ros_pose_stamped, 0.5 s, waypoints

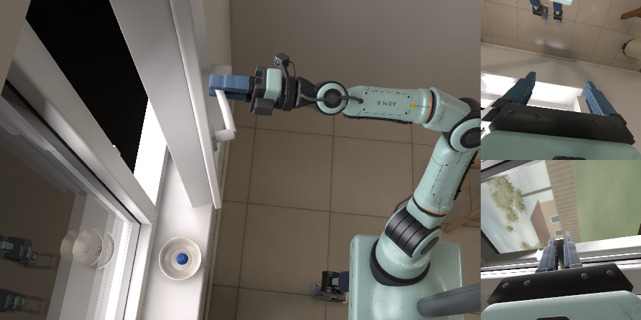R 477 -332 1418, 99 4 11, 10 4 -99, 17. L 313 172 1268, 0 0 -100, 0 100 0, 94. Camera 380 107 2220, 4 -34 -94, -99 -11 0
right_pose: {position: {x: 0.4771, y: -0.3324, z: 1.4184}, orientation: {x: -0.475, y: 0.471, z: -0.505, w: 0.546}}
right_gripper: {position: 0.0166}
left_pose: {position: {x: 0.3135, y: 0.1723, z: 1.2685}, orientation: {x: 0.001, y: 1.000, z: 0.000, w: 0.000}}
left_gripper: {position: 0.0940}

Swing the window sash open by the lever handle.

right_pose: {position: {x: 0.4392, y: -0.3560, z: 1.4195}, orientation: {x: -0.505, y: 0.436, z: -0.464, w: 0.583}}
right_gripper: {position: 0.0002}
left_pose: {position: {x: 0.3118, y: 0.1732, z: 1.2691}, orientation: {x: 0.001, y: 1.000, z: 0.000, w: 0.001}}
